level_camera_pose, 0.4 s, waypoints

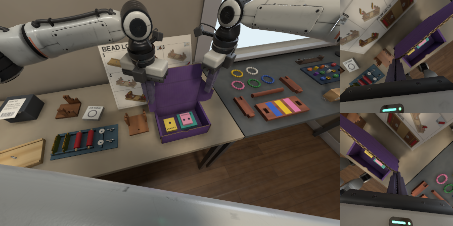R 156 375 390, 0 100 1, 67 0 74, 2. L -73 375 329, 0 100 1, 95 1 -31, 2. Base. Head 8 55. Camera 1355, 0 81 58, 100 0 0
R539594347500600501567500574002 L482594332500600501595501469002 B500500500 E500500

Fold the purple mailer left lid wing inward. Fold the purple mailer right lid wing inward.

R537594345498600505586499552004 L485594331499600505600501497004
